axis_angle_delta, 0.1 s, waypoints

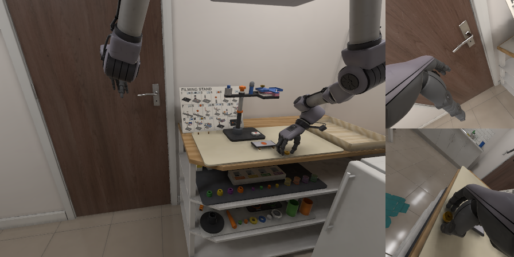R 256 -366 25, 0 0 -100, 0 100 0, 41, tips 15 19 124, 23 75 126, 5 75 126, -11 40 66, -27 37 59. L 592 424 272, 0 0 -100, -100 0 0, 96, tips 15 12 123, 26 -105 124, 5 -106 125, -16 -106 122, -40 -102 103. Base. Camera -417 247 471, 91 -18 -38, -19 -98 1

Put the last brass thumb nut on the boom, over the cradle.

right position: 0.0 0.0 0.0; rotation: -0.09 0.94 -0.34 0.2; gripper: 2.9; thumb: 0.0 0.6 0.0; index: -0.1 -0.6 0.0; middle: 0.0 -0.4 0.0; ring: 0.0 0.0 0.0; little: 0.0 0.0 0.0
left position: 0.0 0.0 0.0
base: 0.0 0.0 0.0
